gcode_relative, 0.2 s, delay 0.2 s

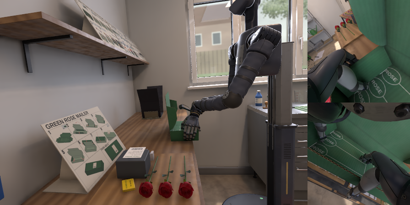R 435 -73 14, 5 9 -99, 100 2 5, 96, tips 15 -12 123, 21 106 124, 4 107 125, -12 107 121, -28 105 102. L 476 117 27, 25 8 -96, -20 -97 -13, 45, tips 16 -3 124, 21 -63 125, 4 -64 126, -13 -64 122, -28 -69 109. Base. Camera 498 1214 393, 15 -98 -13, -99 -14 -8

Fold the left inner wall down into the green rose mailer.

T1 G91 G1 X0.0 Y0.0 Z0.0 A0.0 B0.0 C0.0 S87.6
T2 G91 G1 X0.0 Y0.0 Z0.0 A0.0 B0.0 C0.0 S35.9
T2 M100 (index) 0.0 3.0 0.1
T2 M100 (middle) 0.0 3.5 0.1
T2 M100 (ring) 0.0 3.1 0.0
T2 M100 (little) -0.1 4.2 0.0
